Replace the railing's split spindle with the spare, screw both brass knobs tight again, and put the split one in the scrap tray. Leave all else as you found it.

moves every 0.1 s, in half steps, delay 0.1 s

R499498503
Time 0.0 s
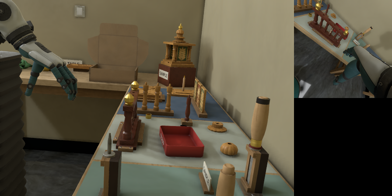C513 R435545434500600500600500502096t515488623i521606624m504606625r487607622l472604602e354552425

hold
Ri501500500r500489501l500498501
R501496504i502500500m501500500r500458494l502476507
Rm502500500r502437467l506446496
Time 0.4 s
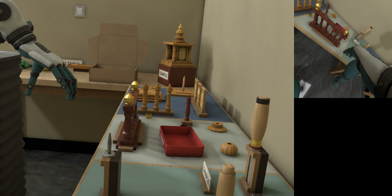C513 R434545434500600500600500503096t515488623i522605624m504606625r487598623l472602604e354552425

Rm502500500r503451448l507440468
Ri501500500r502479458l505464455
Rl501490466
hold
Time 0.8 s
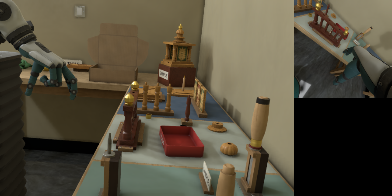C513 R435545435500600500600500502096t515488623i523605624m506606625r490539572l479538569e354552426

Rr500500498l500502495
Rr500500498l500501497 B501503500
Rr500500498l501500498 B505511498
Rr500500498 B509522496
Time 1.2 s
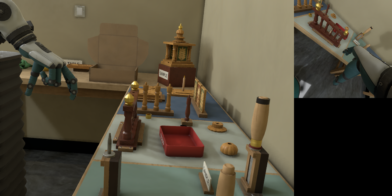C513 R435545435500600500600500502096t515488623i524605624m506606625r490539569l478539560e354552426

B514534495
B518544494
Rr500501499 B522552493
B525558491
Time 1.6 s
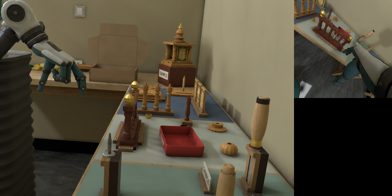C513 R439545449500600500600500501096t515488623i524605624m506606625r490539567l479539560e359552440

B526561491
B527562491
B527563491
B525560491
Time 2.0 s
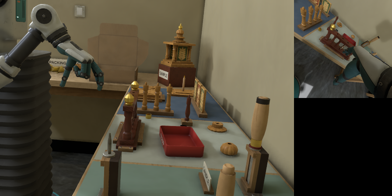C513 R449545472500600500600500498096t515488623i524605624m506606625r490540567l479539560e367552463

B522554492
B520547493
B516538494
B512528495
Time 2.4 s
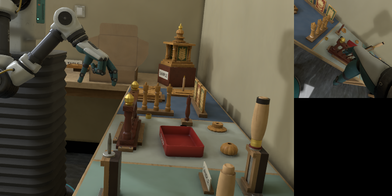C513 R457545492500600500600500496096t515488623i524605624m506606625r490540567l479539560e375551485

B507517497
hold
hold
hold
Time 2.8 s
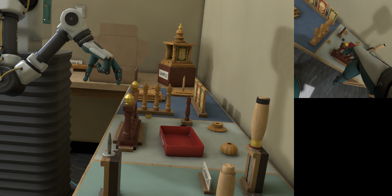C513 R459545497500600500600500495096t515488623i524605624m506606625r490540567l479539560e378551493

hold
hold
hold
hold
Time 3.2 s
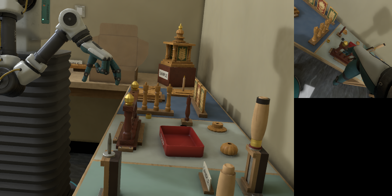C513 R459545496500600500600500495096t515488623i524605624m506606625r490540567l479539560e378552493

hold
hold
R509494485500504500500t500508501i500489501m500492500
R521490468500506500500t500512501i500485501m500488500
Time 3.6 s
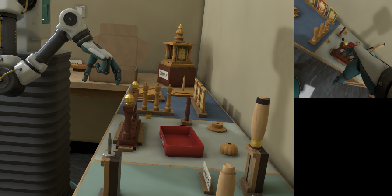C513 R459545496500600500600500495096t515488623i524605625m506606625r490540567l479539560e378552493

R533486442500512500500t500514501i500487500m500488500
R542482425500514500500t500512500i500489500m500488500
R548480413500516500500t500513500i500488500m500488500
R553478409499518498500t500513500i500488500m500488500
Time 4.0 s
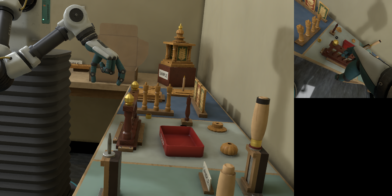C513 R466543483499600500599501487068t515505624i524586625m506589625r490540567l479539560e377541472

R553478409499520498500t500512500i500489500m500488500
R553478409499518498500t500509500i500495500m500490500
R553478409499518498500t500502500i500497500m500495500
R551480410499518498500t500502500m500497500
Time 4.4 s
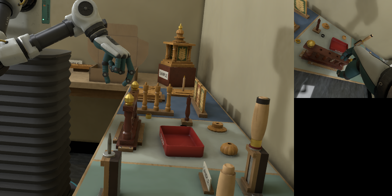C513 R477539464499600500597501475041t515519624i524574625m506575625r490540567l479539560e381527458

R548480416499516498500t500502499i500497499m500498499r500500499l500500499
R539482427499514498500t500502500i500499500m500499500l500501500
R528486449499510498500t500505499i500497499m500497499l500500499
R516492472500506500500t500500501i500501500m500500501l500500501
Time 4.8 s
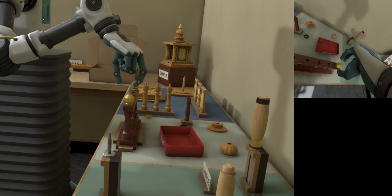C513 R486536448500600500593500464037t515521624i524572625m506573625r490540566l479539559e390524458

R509494485t500499500m500501500
R505494493499502498500i500502501
hold
R498496501
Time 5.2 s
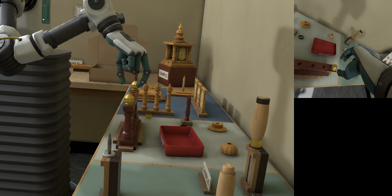C513 R488535444500600500593500462038t515521624i524573625m506573625r490540566l479539560e394524459

hold
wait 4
R497494505
R497492505
hold
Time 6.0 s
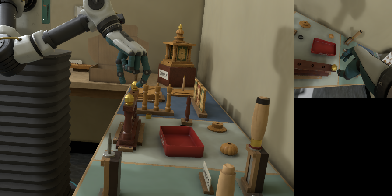C513 R488535444501600500593500462038t515521624i524573626m506573625r490540566l479539560e394524459

hold
hold
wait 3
R497510505498512501500t500503500i500498500m500499500l500500499
R495524509498528501500t501508499i500495499m500497499r500500498l500500498
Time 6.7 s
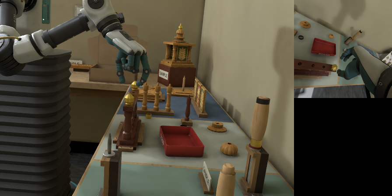C513 R488535444500600500592500462038t515521624i524573626m506573625r490540566l479539560e394524459

R496538511498552501500t500503500i500497500m500499500r500501500l500500499
R496542508500572500500t500498501i500501500r500500501l501500501
R498542507500584500500
R498534504498586501500t500497500
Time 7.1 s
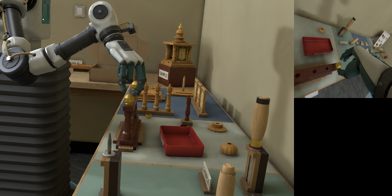C513 R487543446500600500571500429033t515523624i524571625m506572625r490540566l479539560e399534471

R498522504498586501500
R500512503498586501500t500506500i500495500m500495500
R498504501498576501500t500505500m500491500
R498498501498564501500t500505500i500495500m500496500
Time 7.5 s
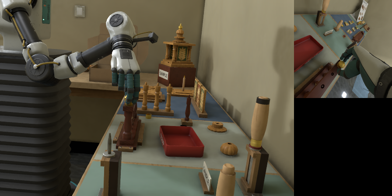C513 R487548446500600500520500402030t515525624i524569625m506569625r490540566l479539560e412538488

R497496503497540500500t500505500i500495500m500496500
Rt500501500i500499500m501500500
Rt501506498i499497499m500496499r500500499l500500499
R498496501t501513496i499494498m500493497r500500497l500500497
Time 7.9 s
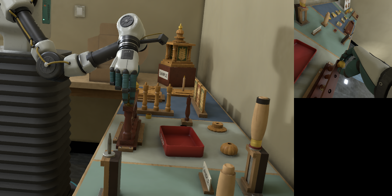C513 R487548446500600499496499400023t515527624i524566625m507566625r490540566l479539560e419535493

Rt502516495i499493498m499492497
R498496501502482499500r500500497l501500497
R498496501502448499500t502516495i499492498m500492497r500500497l501501497
R497496500500414500500m500492497r500500497
R497496500500392500500r500500497l500500498
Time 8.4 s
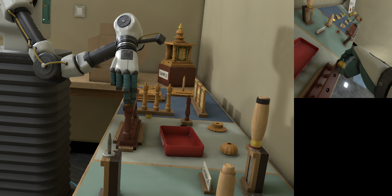C513 R487548446500600500505500400021t516529624i524565625m506564625r490540563l479539556e415537491

R498494501500382500500t500516496r500500497l500500498
R498494501500380500500
R500496503502384499500r500501498l500501498
R498496504502388499500
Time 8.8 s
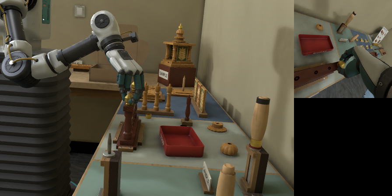C513 R487548446499600499578500438021t517528624i524565625m506563624r490540559l479540553e397535472

R498496504503392500500
R498496504503396500500t499515496r499501499l500501499
R500496503502402499500
R500496503502404499500
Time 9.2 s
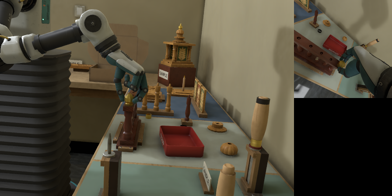C513 R487548446499600499600501508021t516529624i524565625m506564625r490541557l478541552e387521455

R498496501502404499500r500502499
R498496501502402499500
R498496501500404500500
R500496503500412500500t499511497i499495498m500495498
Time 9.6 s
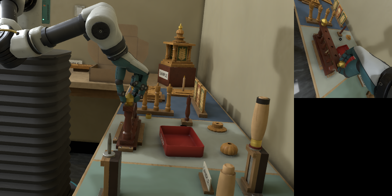C513 R487548446500600500573500568020t516529624i524565625m506564625r490543556l478542551e400517457

R498496504500438500500t500503499i500498499m500498499
R498494504500466500500t500499500i500501500m500501500r500499500
R497496503499494498500t500497500i500504500m500504500
R496496501499518498500t500497500i500504500m500504500
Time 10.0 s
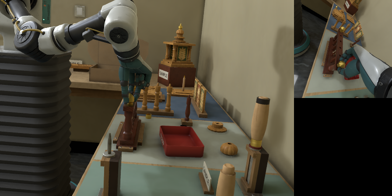C513 R487548446499600501536500593023t516527624i524565625m506564625r490543556l478542551e416513463

R494496499498552501500
R497496500498580501500r500500502l500499501
R497496503500592500500m500501500r500499504l500499504
R498496504500594497500t499499500r500497504l500499503
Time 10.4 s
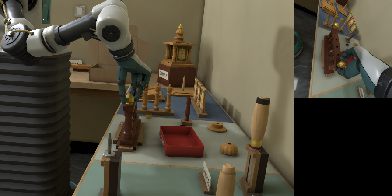C513 R487548445499600500563501578029t516524624i524569625m506568625r490542557l478541551e405516459

R498496504500596497500m500501500r500499506l501499505
R499496506500594500500
R501496504500594500500r500501503l501499504
R501498504500600500500r500500502l500500502
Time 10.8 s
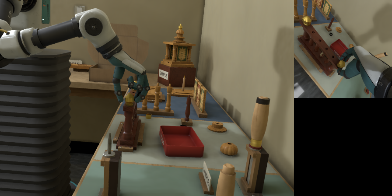C513 R487548446499600500597501524031t515524624i524569625m506569625r490540563l479540557e388518453

R500498503500606500500r500500502
R500498503500614500500l500500501
R501496502500614500500
R500498503498616501500
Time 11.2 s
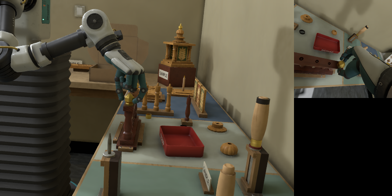C513 R487548446500600500589500453031t515524624i524569625m506569625r490540566l479539559e392531465

R498498501500620503500
R498498504500618503500t500505500i500496500m500496500
R498498504500610503500
R498498507500588503500t500502500i500496500
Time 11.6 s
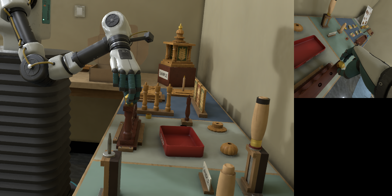C513 R487548445501600501527500404029t515524624i524568625m506569625r490540566l479539560e411538487

R498496504500556503500t501499500i500496501m500496501
R498496501500524503500t501505499i500499500m500499500
R497496503500500503500t501512497i499497498m500497498r500500498l500500498
R498498504500472500500t502518495i499495497m500495497r500500497l501500497
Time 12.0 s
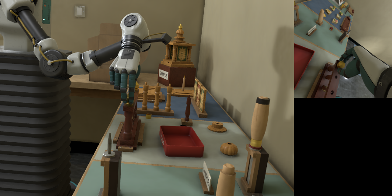C513 R487547446500600500484500401024t514526624i524564626m506564625r490540566l479539560e422533494

R497496503500440500500i499494498r500500497
R497496500500410500500i499493498m500494498r500500497l501501497
R497496500500390500500r500500497
R498496501500382500500r500500497l500500498
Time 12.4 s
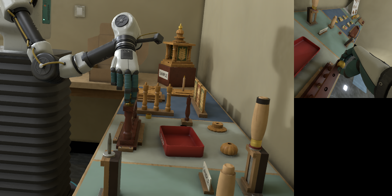C513 R487548446500600500520500402020t515529624i524564625m506564624r490540562l479540556e414538489

R498496501500380500500t500515496r500500497l500500498
R498496501502384499500
R500496503502384499500r500501497l500501498
R498496504503386500500
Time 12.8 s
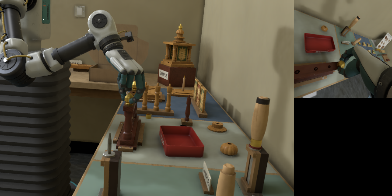C513 R487548446499600499585500447020t516529624i524564625m506564624r490540559l479540553e394533468

R498496504503394500500
R500496503502402499500t500515496r499501499l500501499
R500496503502406499500
R498494501502404499500
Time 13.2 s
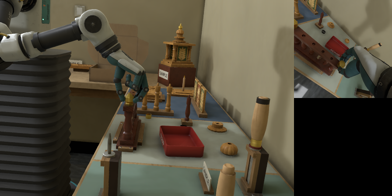C513 R487548446499600499598501517020t515529624i524564625m506564624r490541557l478541552e388520454

R498496501502404499500r500502499
R498496501502404499500
R500496503500406500500t500513497
R498496504500424500500t500506498i500497499m500497499r500499500
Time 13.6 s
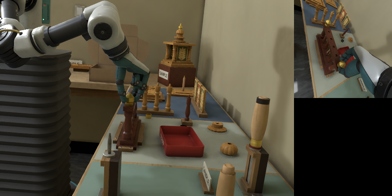C513 R487548446500600500567500574020t515530624i524565625m506565624r490543556l478542551e403517458

R498496504500452500500t500499500i500501500m500501500
R497496503500478500500t500498500i500503500m500503500
Rt500498500i500504500m500504500
R497496503i500502500
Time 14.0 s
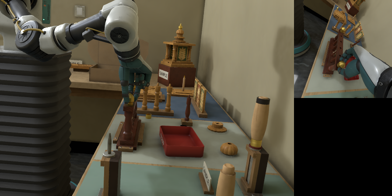C513 R487548446500600501534499594024t515527624i524566625m506566624r490542556l478542551e416512464

Rt500499500m500501500
Ri500499500
R497496503497510500500
R496496501497540500500
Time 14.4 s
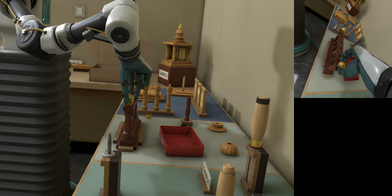C513 R487548446500600501534499594028t515526624i524568625m506568624r490542556l478542551e417512464

R496496501498570501500
R496496501500590500500t500499500i500501500r500499502l500499501
R497496503500598497500m500501500r500500503l501498502
R498496504500598497500r500500503l501498503
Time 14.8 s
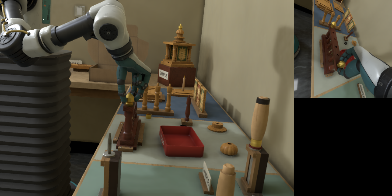C513 R487548445499600499569501573028t515525624i524568625m506568624r490542557l478542552e402517458

R499496506502594499500r500500503
R501496504502594499500
R501496504500594500500i500501501m500500501r500500502l500500502
R500498503500598500500t500499500r500500502l500499502
